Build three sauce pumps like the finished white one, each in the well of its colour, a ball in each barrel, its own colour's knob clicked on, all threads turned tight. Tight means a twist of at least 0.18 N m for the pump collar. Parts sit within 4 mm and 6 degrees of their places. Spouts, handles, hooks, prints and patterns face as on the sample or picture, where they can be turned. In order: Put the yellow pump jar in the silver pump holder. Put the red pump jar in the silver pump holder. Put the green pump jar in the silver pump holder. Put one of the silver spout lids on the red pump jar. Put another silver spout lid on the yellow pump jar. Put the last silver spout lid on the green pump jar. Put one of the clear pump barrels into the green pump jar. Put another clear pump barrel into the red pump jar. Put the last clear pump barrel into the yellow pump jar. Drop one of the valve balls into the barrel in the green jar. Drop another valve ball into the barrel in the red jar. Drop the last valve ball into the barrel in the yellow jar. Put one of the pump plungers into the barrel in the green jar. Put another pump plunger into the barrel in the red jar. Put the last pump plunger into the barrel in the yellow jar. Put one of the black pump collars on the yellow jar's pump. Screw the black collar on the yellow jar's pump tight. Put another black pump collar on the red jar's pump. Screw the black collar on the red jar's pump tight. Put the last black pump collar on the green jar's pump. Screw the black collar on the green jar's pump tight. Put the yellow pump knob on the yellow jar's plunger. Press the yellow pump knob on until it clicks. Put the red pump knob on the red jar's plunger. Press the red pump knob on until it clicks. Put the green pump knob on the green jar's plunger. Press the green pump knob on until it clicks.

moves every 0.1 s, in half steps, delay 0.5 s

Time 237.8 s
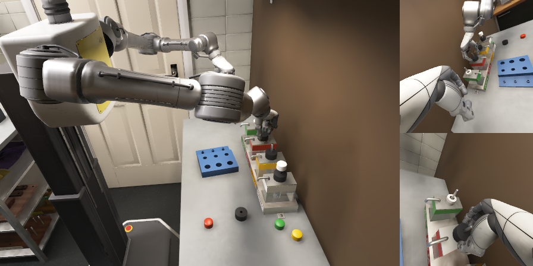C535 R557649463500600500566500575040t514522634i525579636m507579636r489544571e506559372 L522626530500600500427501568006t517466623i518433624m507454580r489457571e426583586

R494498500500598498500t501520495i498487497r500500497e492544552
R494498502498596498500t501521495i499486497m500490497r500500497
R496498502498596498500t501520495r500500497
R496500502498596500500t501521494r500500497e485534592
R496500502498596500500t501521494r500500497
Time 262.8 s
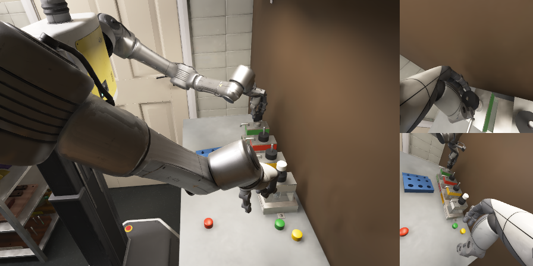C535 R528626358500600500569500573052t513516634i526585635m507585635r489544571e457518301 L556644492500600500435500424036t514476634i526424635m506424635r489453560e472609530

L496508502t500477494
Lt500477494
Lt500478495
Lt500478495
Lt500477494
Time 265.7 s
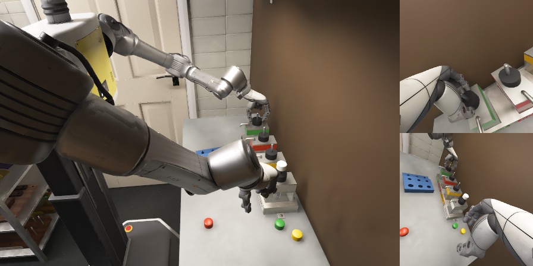C535 R528626358500600500569500573052t513516634i526585635m507585635r489544571e457518301 L556649492500600501400500504036t514476634i526425635m507424635r489453560e465599554

L500500502498578500500t500497500i500502500m500502500
L500500500498568500500t500501500i500499500m500499500
L500498500500540500500
L498498500500506502500i500499500m500499500
L496498502500458502500t500500499i500499500m500499500e478536503
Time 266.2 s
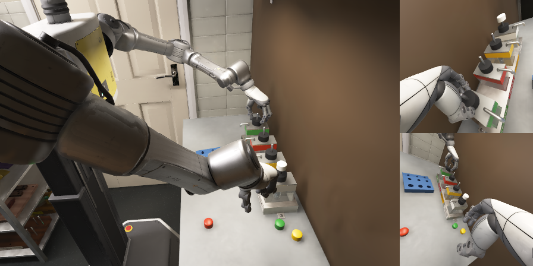C535 R528626358500600500569500573052t513516634i526585635m507585635r489544571e457518301 L556649492500600501426500567036t514477634i526424635m507424635r489453560e469583562

L496496502500424500500t500503500i500496500m500496500
L494496500500406498500t499505500i499492500m500493500r500502504
L496492500500402498500r500503507
L498494500500400498500t500502500i499497500r500503507
L500494498500400498500r500501506
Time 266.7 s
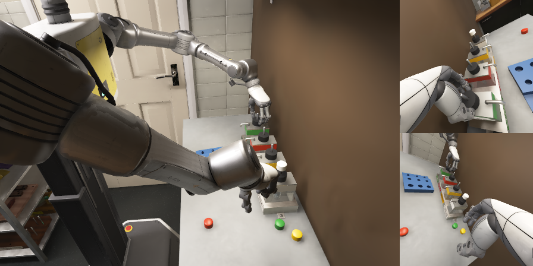C535 R528626358500600500569500573052t513516634i526585635m507585635r489544571e457518301 L557649492499600501441499580040t514479634i526422636m507423635r489453560e472579561

L498498498500400498500t500499500i500501500r500501504
L498498500502400498500r500500503
L496498500502400500500e531544405
L496498500502400500500e541526405
L498500500504402500500
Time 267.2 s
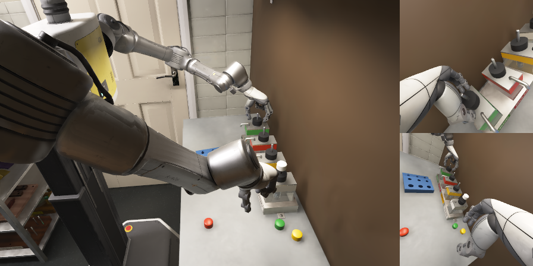C535 R528626358500600500569500573052t513516634i526585635m507585635r489544571e457517301 L556648492499600499400499508052t513483634i525415636m507416635r489456568e465598555

L498500500504408500500t500498500i500502500m499502500
L498500498502432500500t501495500i500505500m500505500
L496500500502458500500i500505500m500505500
L496500502502472500500t501496500i500506500m500505500e517494467
L496498504502476500500t501497500i500506500m500505500
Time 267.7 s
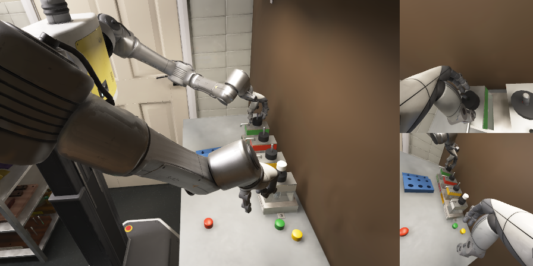C535 R528626358500600500569500573052t513516634i526585635m507585635r489544571e457518301 L556648492500600499430499429051t513483634i525416636m507416635r489456571e471609533

L498498502502476500500t501497500i500500499m500505500
L500500498500476500500t500501500i500498500m500505500
L506496484498480498500t500495499i500505499m500502499e550436514
L500500498500478500500t501486498i499510499m499506498r500500497e572380562
L494500516502482502500t502477494i499513497m499509496e558394556
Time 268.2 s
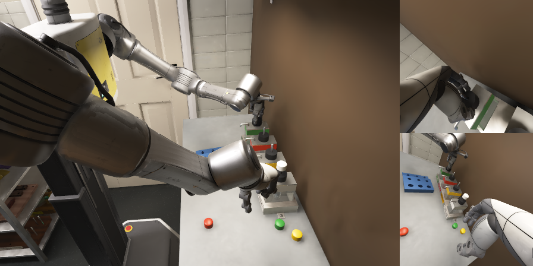C535 R528626358500600500569500573052t513516634i526585635m507585635r489544571e457517301 L556648492500600500464500407039t514478634i526423636m507422635r489456571e475610520

L491500518t502477494m500510496r500500497e527448523
L494498506498498502500t502478495i498513497m500511497r500500497e510484502
L496498502498510502500t501482496i498512497m500510497r500500497
L496498500500542502500t501482496r500500497
L494498500500572500500t501485497i499510498m500508498r500499497
